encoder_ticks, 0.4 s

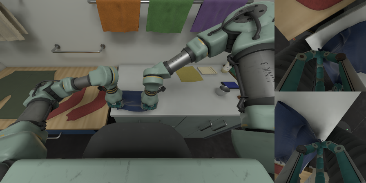R joints 111 15 -126 124 -105 64 82, 367 -64 478, -1 0 -100, -100 -3 1, 0, tips 0 -7 147, 9 6 147, -5 2 146. L joints 66 33 -71 126 127 -134 -40, 379 121 477, -2 -1 -100, 100 4 -2, 0, tips 0 8 145, 6 -2 143, -5 -4 143. Torso joints 344. Base. Head 0 52. Camera 101 1 970, 62 0 -79, 0 -100 0
3311,2224,612,3461,851,2771,2985,0,0,-7,147,9,6,147,-5,2,146,2801,2420,1244,3478,3497,527,1588,0,0,8,145,6,-2,143,-5,-4,143,344,0,0,2048,2046,2636

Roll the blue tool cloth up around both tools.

3332,2239,633,3383,960,2807,2839,10,0,8,138,-14,-7,132,14,-8,132,2843,2410,1251,3402,3554,523,1540,0,0,-3,138,-9,5,134,9,5,134,344,0,0,2048,2046,2636
